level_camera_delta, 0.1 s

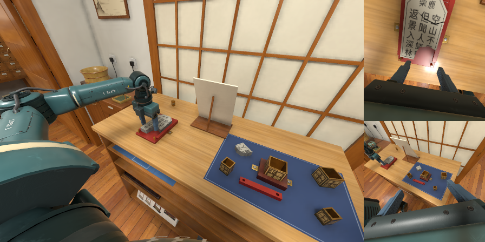R 353 66 -5, -3 63 78, 99 -7 10, 110. L -148 380 486, 2 100 4, 84 1 -54, 68. Base. Head 32 36. Camera 465, 0 59 81, 100 0 0

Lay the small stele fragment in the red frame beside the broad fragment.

R501500501 L549500473504485497500 B500500500
